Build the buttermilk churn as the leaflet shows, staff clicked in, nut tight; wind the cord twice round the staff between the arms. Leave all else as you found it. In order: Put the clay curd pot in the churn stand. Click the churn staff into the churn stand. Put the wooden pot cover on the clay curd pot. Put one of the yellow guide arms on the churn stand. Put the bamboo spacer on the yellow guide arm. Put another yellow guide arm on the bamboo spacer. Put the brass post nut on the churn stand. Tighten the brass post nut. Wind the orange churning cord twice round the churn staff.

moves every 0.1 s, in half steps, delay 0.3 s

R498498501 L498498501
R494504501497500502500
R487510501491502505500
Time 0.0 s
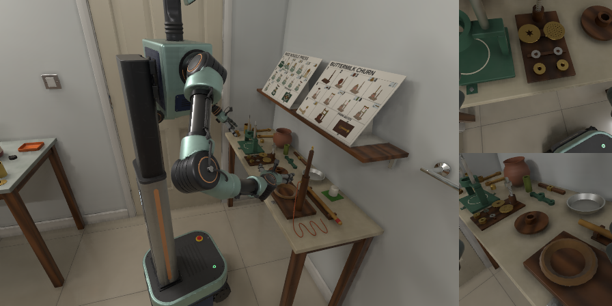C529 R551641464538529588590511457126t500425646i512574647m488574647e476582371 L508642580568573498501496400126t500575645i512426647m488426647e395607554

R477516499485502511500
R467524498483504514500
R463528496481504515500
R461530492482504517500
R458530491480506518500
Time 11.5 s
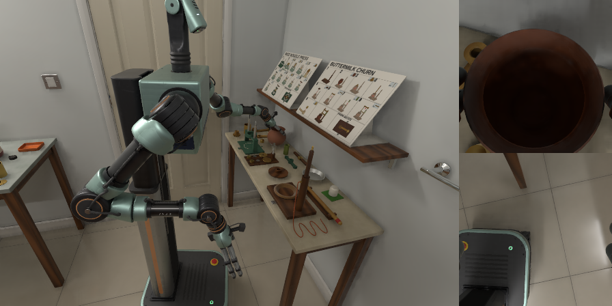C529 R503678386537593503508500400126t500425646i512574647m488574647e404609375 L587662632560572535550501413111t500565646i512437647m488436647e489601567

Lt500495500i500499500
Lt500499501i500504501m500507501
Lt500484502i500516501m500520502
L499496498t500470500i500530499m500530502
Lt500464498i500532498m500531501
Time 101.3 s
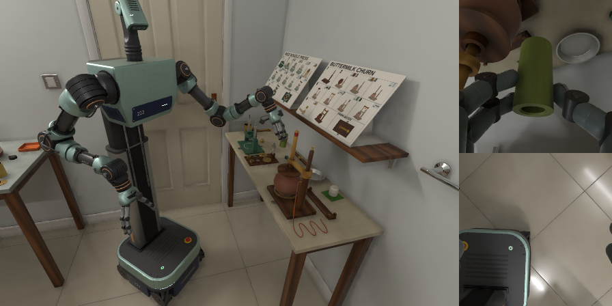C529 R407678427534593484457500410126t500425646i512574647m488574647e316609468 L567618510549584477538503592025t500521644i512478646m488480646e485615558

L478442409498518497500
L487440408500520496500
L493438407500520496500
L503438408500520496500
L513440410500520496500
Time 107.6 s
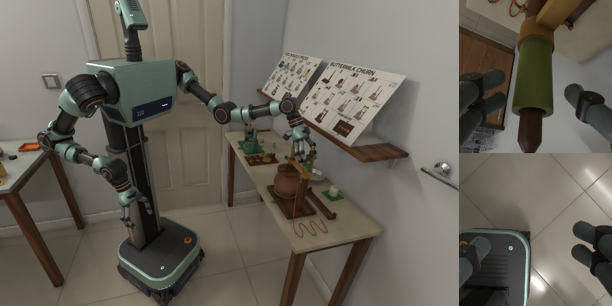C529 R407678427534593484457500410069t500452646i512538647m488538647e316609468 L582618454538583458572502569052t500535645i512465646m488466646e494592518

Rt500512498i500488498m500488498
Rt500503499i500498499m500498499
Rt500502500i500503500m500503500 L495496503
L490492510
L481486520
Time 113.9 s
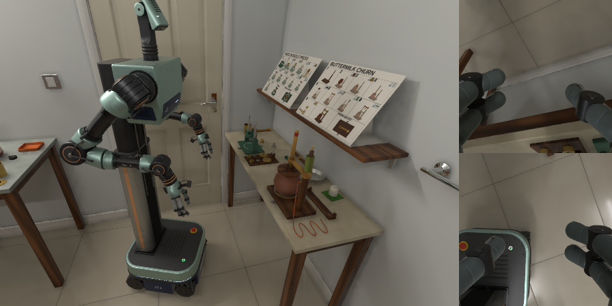C529 R457678449537593501501500400054t500463646i512535646m488535646e358609446 L467678573537593493517501599054t500536646i512465646m488465647e370609592

B516512583
B516513585
B516513586
B516513588
B516513586
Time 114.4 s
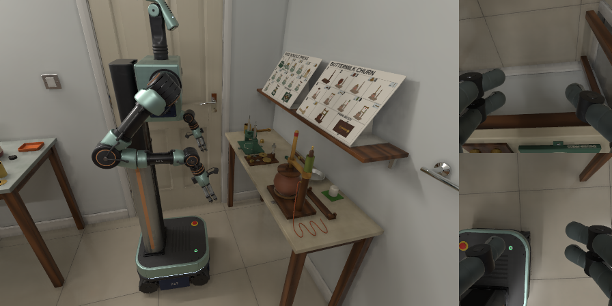C529 R483678475535593512531500405054t500463646i512535646m488535646e389609442 L456678596537593504487501599054t500536646i512465646m488465647e357609586

B517514588
B517513588
B516513586
B516513585
B516512583
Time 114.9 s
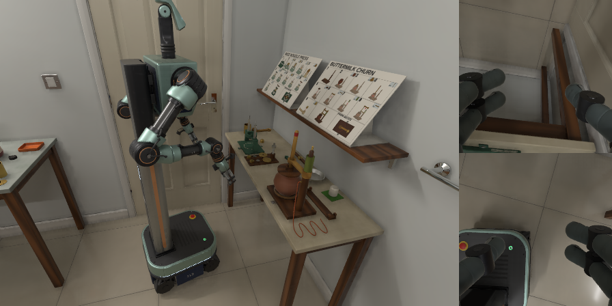C529 R501678510530593522559500420054t500463646i512535646m488535646e422609449 L436678616534593516456501590054t500536646i512465646m488465647e345609574

B515512581
B514511576
B514511575
B514510571
B513510565
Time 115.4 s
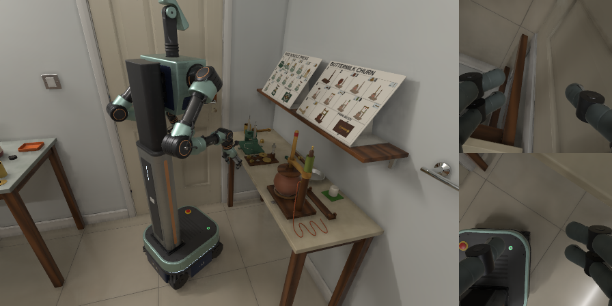C529 R506678546522593530581500441054t500463646i512535646m488535646e449609464 L413678628527593525431501572054t500536646i512465646m488465647e339609561

B512509561
B510508557
B510508554
B509507547
B509506543
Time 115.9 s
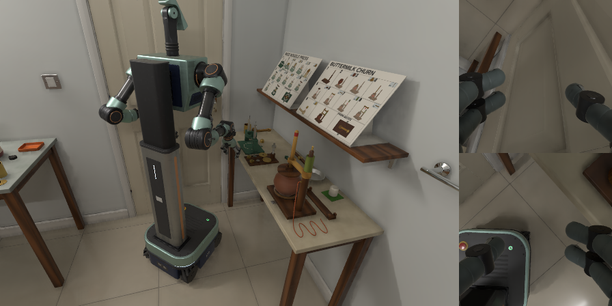C529 R503678575514593535593500462054t500463646i512535646m488535646e468609482 L392678632520593531415501553054t500536646i512465646m488465647e337609549

B507505538
B506504531
B505504526
B504503519
B503502514
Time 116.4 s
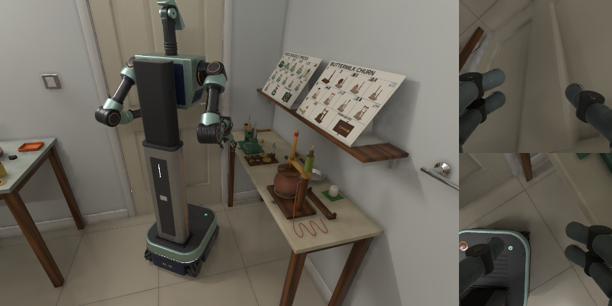C529 R497678592508593536597500477054t500463646i512535646m488535646e476609495 L379678632515593534408501540054t500536646i512465646m488465647e337609542

B501501507
hold
hold
hold
hold
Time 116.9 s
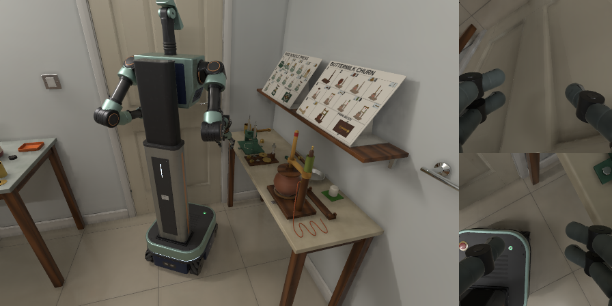C529 R495678597507593537598500481054t500463646i512535646m488535646e478609499 L375678632514593535407501536054t500536646i512465646m488465647e337609540

hold
R505496513500502500500
R510492529500506500500
R515486556498512501500
R521480578498518501500
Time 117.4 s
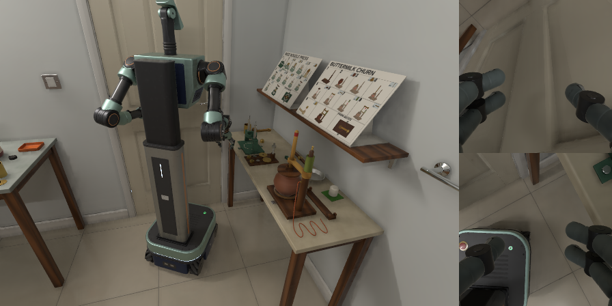C529 R495678598507593537598500481054t500463646i512535646m488535646e478610499 L375678632514593535407501536054t500536646i512465646m488465647e337609540

R523476593497522499500
R523476597499522498500
R523476597499522498500
R524474599499524498500
R527476597501524497500
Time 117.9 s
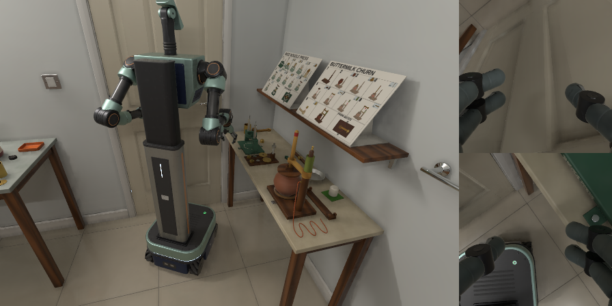C529 R500673618513593534594500465054t500463646i512535646m488535646e473625521 L375678632514593535407501536054t500536646i512465646m488465647e337609540

R531476595501522497500
R540476595501522497500
R547476591501524497500
R554478587500524496500
R558480582500522496500
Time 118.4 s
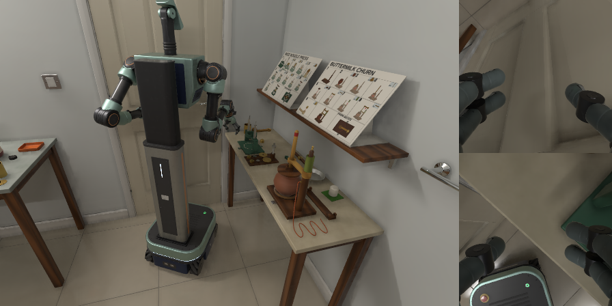C529 R508667644521593530584498446054t500463646i512535646m488535646e473634553 L375678632514593535407501536054t500536646i512465646m488465647e337609540

R563482579502522496500
R569486573502522496500
R573490572503522498500
R573494569504520500500
R573498564506518499500
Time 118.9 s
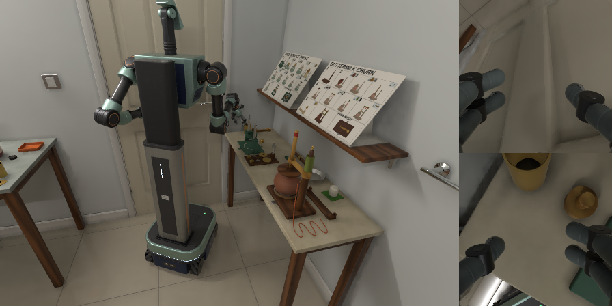C529 R525663666530592525571496429054t500463646i512535646m488535646e486631578 L375678632514593534407501536054t500536646i512465646m488465647e337609540

R568502556506518499500
R549504539507514501500
R532502523504508500500
R514500508
R503498501502500499500
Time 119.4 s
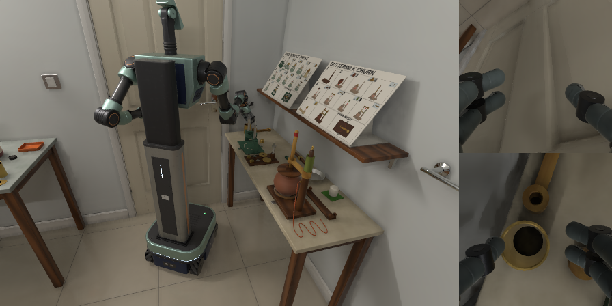C529 R543663682534591523558499418054t500463646i512535646m488535646e499623594 L375678632514593534407501536054t500536646i512465646m488465647e337609540

R499498498
hold
hold
hold
R499496498
R498496497
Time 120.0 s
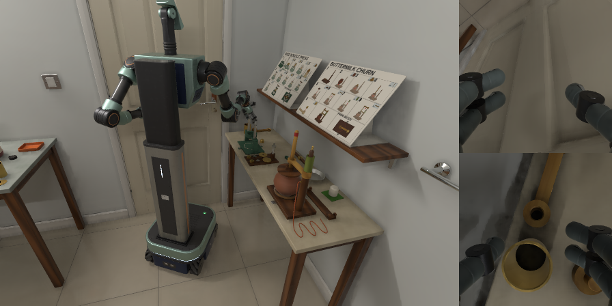C529 R545663684535591524557500418054t500463646i512535646m488535646e500622595 L375678632514593534407501536054t500536646i512465646m488465647e337609540

hold
hold
hold
R503504501
R508510502
R516520507
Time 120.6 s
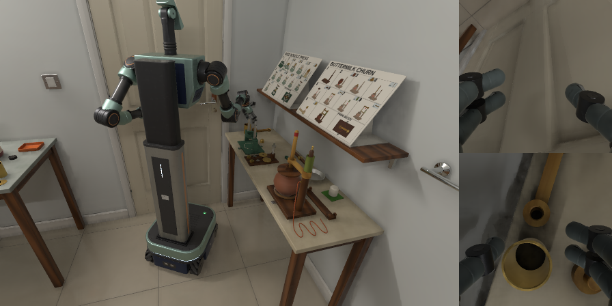C529 R545663683535591524557500418054t500463646i512535646m488535646e500622595 L375678632514593534407501536054t500536646i512465646m488465647e337609540

R519530510
R520536511503502501500
R520540511
R517536509
R510532506
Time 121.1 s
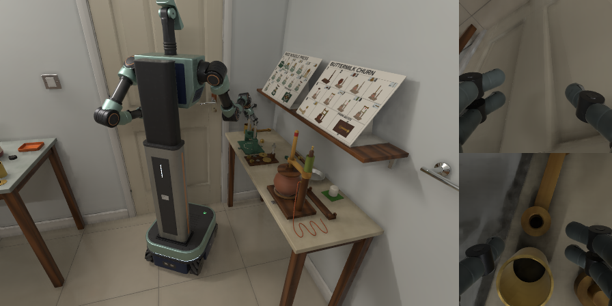C529 R549670686535591524556500417054t500463646i512535646m488535646e502620597 L375678632514593534407501536054t500536646i512465646m488465647e337609540

R507532505
R507530505
R505528504
R504526502
R503518501500500500500
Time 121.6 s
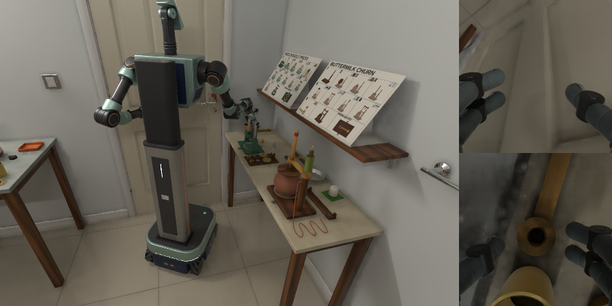C529 R552680688535591524556501417054t500463646i512535646m488535646e504618600 L375678632514593534407501536054t500536646i512465646m488465647e337609540

R502510499
R500502500
R499500498
hold
hold
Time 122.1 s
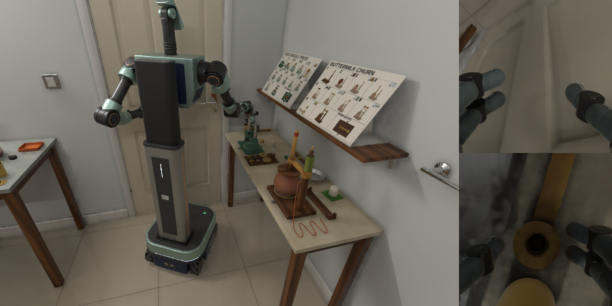C529 R553684689535591524556500417054t500463646i512535646m488535646e504616602 L375678632514593534407501536054t500536646i512465646m488465647e337609540

Rt500508500i500492500m500492500
Rt500512500i500488500m500488500
Rt500512500i500488500m500488500
Rt500504499i500498499m500498499
Rt500511497i500492498m500492498
Rt500521492i500485495m500484495
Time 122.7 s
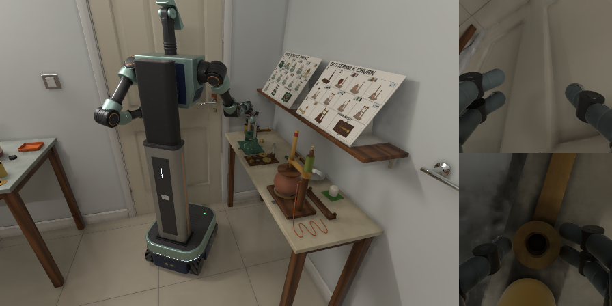C529 R553684689535591524556500417035t500473646i512525647m488525647e504616602 L375678632514593534407501536054t500536646i512465646m488465647e337609540

Rt500526489i500480493m500479493
hold
Ri500479493m500479493
hold
hold
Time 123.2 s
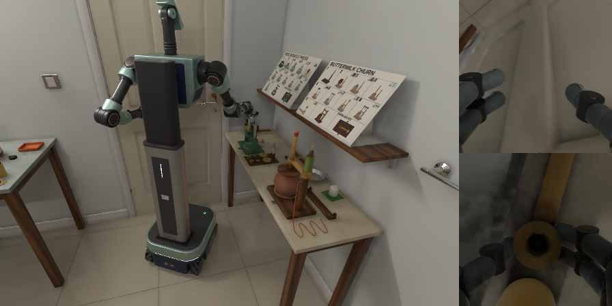C529 R553684689535591524556500417031t500477644i512524646m488524646e504616602 L375678632514593534407501536054t500536646i512465646m488465647e337609540

R499490498
R500480496
R502464492500498500500
R504448491500494500500
R508432486501484497500
R508424477501472497500
R501424465499460498500
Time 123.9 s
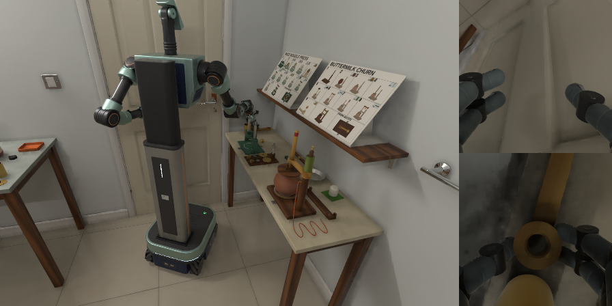C529 R553679688534591524557501418030t500477644i512524646m488524646e505618599 L375678632514593534407501536054t500536646i512465646m488465647e337609540

R491424455497452499500
R476430445496446500500
R463436438493444504500
R452438435491442505500
R447440436491442505500
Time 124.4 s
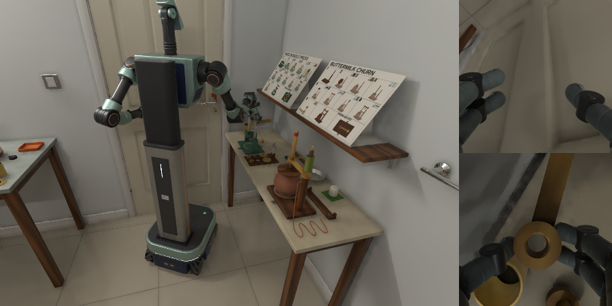C529 R553660680526590534580499440030t500477644i512524646m488524646e512622585 L375678632514593534407501536054t500536646i512465646m488465647e337609540

R447444438493444504500
R447440438494442506500
R449440442496444505500
R450438443497442502500
R449438446497442502500
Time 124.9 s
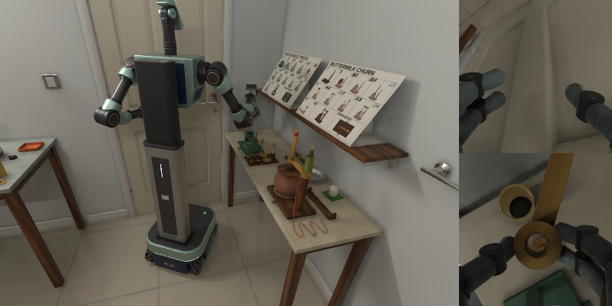C529 R539644664505593536599499489030t500477644i512524646m488524646e524620569 L375678632514593534407501536054t500536646i512465646m488465647e337609540

R451436450499444503500
R451436450499446503500
R456440451499450503500
R468454463500462504500
R477472476500476504500
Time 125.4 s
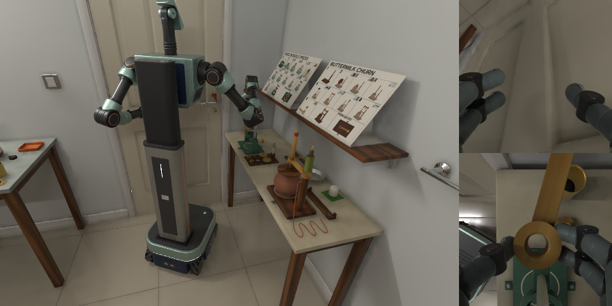C529 R526628649486594532592500539030t500477644i512524646m488524646e537610560 L375678632514593534407501536054t500536646i512465646m488465647e337609540

R489486488499488503500
hold
hold
R498498501
hold
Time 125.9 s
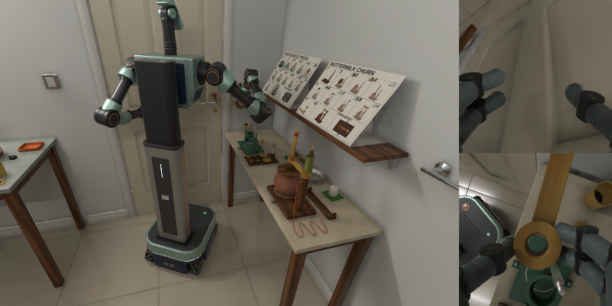C529 R519620642477593527579502561030t500477644i512524646m488524646e543604558 L375678632514593534407501536054t500536646i512465646m488465647e337609540

hold
R499492498e499494503 L499492498e500494500
R499480498e499484503 L499482498e500484500
R499468498e500470500 L497472499e500470500
R499458498e500460500 L497460499e500460500
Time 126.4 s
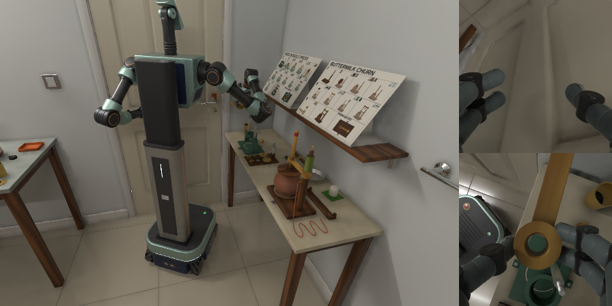C529 R519620642477593527579502561030t500477644i512524646m488524646e543604558 L375678632514593534407501536054t500536646i512465646m488465647e337609540

R497450499e501456502 L499450498e498456501
R497448499e502456503 L499450498e496458500
R499452498e501458502 L499454498e498460501
R499458498e500460500 L500458500e500460500
R499458498e500458500 L500456500e500458500
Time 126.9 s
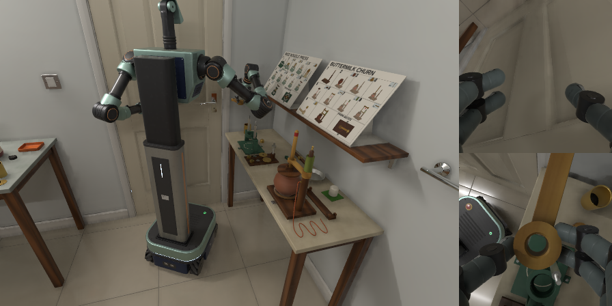C529 R519610642477593527579502561030t500477644i512524646m488524646e543594559 L375668632514593535407501536054t500536646i512465646m488465647e336599540

R497456499e500460500 L497458499e498458501
R497458499e500460500 L497460499e500458500
R497458499e500458500 L499458498e502458499
R499458498e500458500 L499458498e502460499
R499458498e500460500 L499460498e500460500
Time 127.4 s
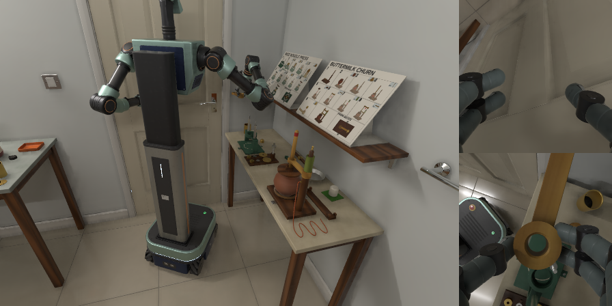C529 R519598642477593527579502561030t500477644i512524646m488524646e543583559 L375657632514593534407501536054t500536646i512465646m488465647e336588540

R499460498e500460500 L497462499e500460500
R497458499e500460500 L497458499e500460500
R497458499e500458500 L499458498e500458500
R496458498e500458500 L499460498e500460500
R498460497e500460500 L499462498e501460502
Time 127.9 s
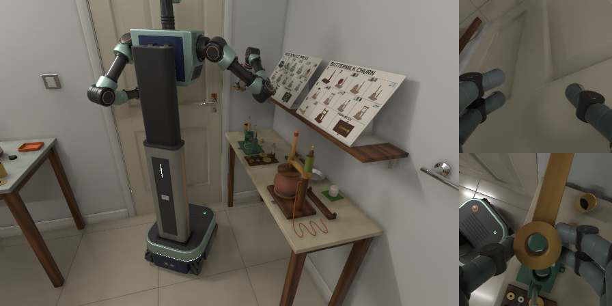C529 R519588642477593527579502561030t500477644i512524646m488524646e543572559 L375646632514593534407501536054t500536646i512465646m488465647e336577540

R499458498e500458500 L498460501e501460502
R499466498t500523491e498462497 L498466501e504460500
R497476499e497470495 L499476498e506468499
R499488498
R499494498
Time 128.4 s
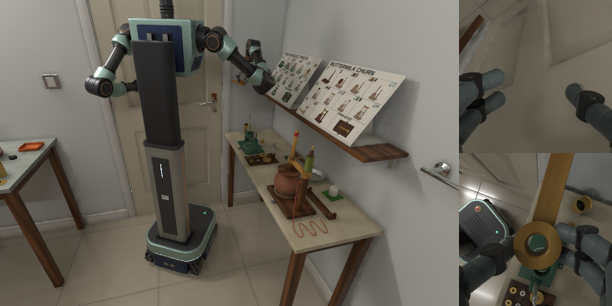C529 R519577642477593527579502561030t500477644i512524646m488524646e543561558 L375635632514593535407501536054t500536646i512465646m488465647e336566540

hold
hold
hold
hold
B496498497
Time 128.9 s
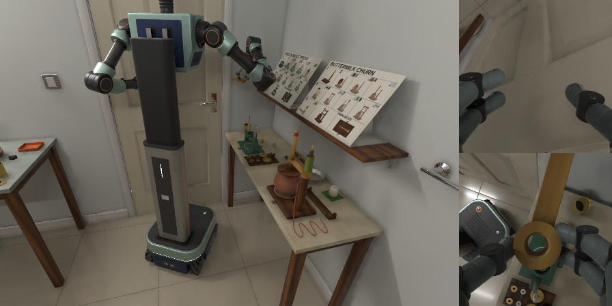C529 R519575642477593527579502561030t500476644i512524646m488524646e543559558 L375634632514593534407501536054t500536646i512465646m488465647e337565539

B489493490
B480488482
B471483475
B463479469
B456475463
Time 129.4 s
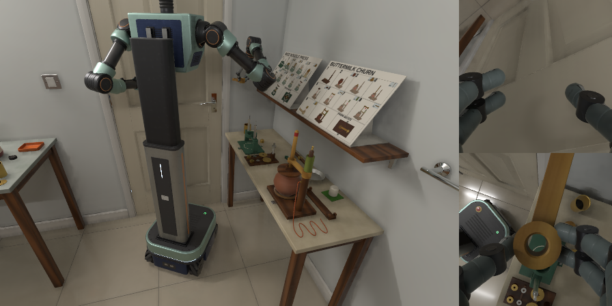C529 R521575638478594527580502560030t500476644i512524646m488524646e544559550 L377634630515593534407501538054t500536646i512465646m488465647e338564537

B451473457
B446470452
B443469450
B439467447
B438467446
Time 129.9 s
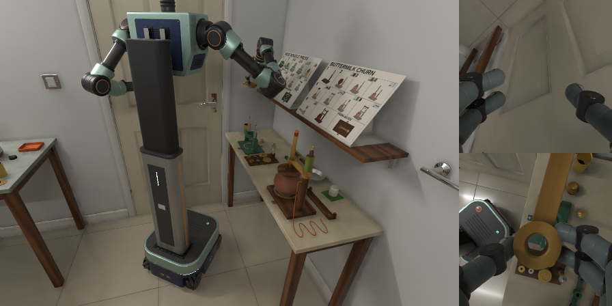C529 R537575597481593530587502548030t500476644i512524646m488524646e547559505 L393633609519593532413501550054t500536646i512465646m488465647e341564522

B439467448
B441468449
B445469452
B448471455
B455475461
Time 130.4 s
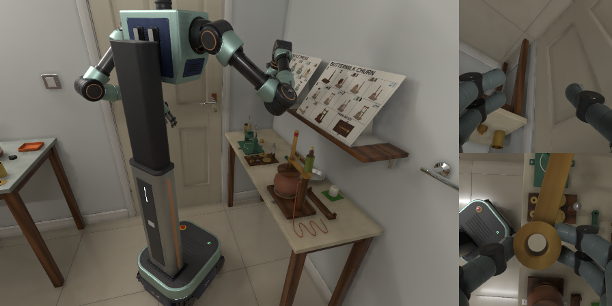C529 R549575537487593533595502531030t500476644i512524646m488524646e541559445 L410633576525593528424500565054t500536646i512465646m488465647e342564501

B462479466
B470483473
B478487481
B486492488
hold
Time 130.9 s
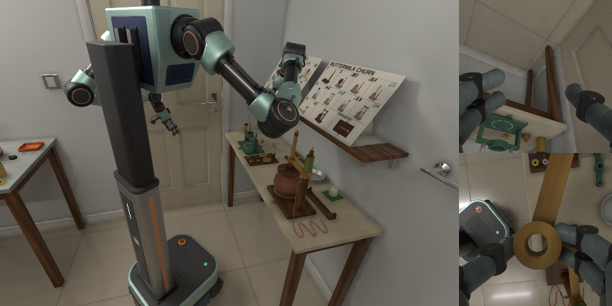C529 R549575490492593535599502516030t500476644i512524646m488524646e530559404 L418633550529593524435500576054t500536646i512465646m488465647e340565487

hold
hold
L500500504
hold
hold
